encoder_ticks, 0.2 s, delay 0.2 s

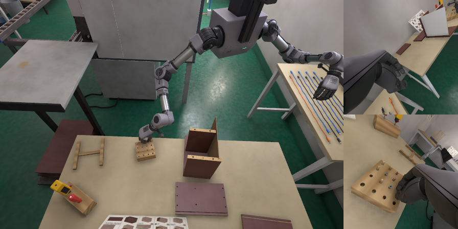R joints -15 52 80 16 -73 103, 297 -717 821, 0 0 -100, -15 -99 0, 5, tips 15 37 124, 21 57 125, 5 56 125, -11 40 66, -27 37 60. L joints 22 49 111 82 -82 -23, 514 349 1092, 9 -17 -98, -64 74 -19, 19, tips 15 -30 124, 22 -64 126, 5 -64 125, -12 -65 122, -32 -65 109. Torso joints 497. Base. Camera 872 -797 1855, -56 25 -79, 37 93 3
1882,2638,2953,2225,1216,3216,5,15,37,124,21,57,125,5,56,125,-11,40,66,-27,37,60,2297,2608,3312,2984,1111,1785,19,15,-30,124,22,-64,126,5,-64,125,-12,-65,122,-32,-65,109,497,0,0,2048

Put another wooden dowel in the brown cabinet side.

1882,2637,2953,2225,1216,3216,0,15,41,124,21,53,125,5,52,125,-11,40,66,-27,37,60,2297,2608,3312,2984,1111,1785,19,15,-29,125,22,-64,126,5,-64,125,-12,-64,122,-32,-65,109,497,0,0,2048
